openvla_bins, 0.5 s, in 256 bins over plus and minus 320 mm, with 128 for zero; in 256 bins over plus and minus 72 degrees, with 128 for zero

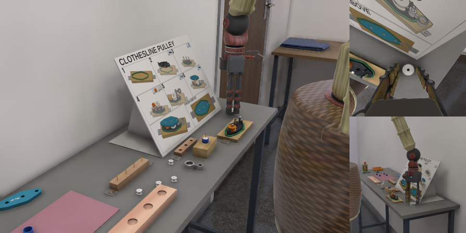R 195 -41 1256, 0 92 38, -2 -38 92, 52. Camera 1264, 0 -92 -39

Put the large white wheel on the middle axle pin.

128 132 130 128 128 128 101
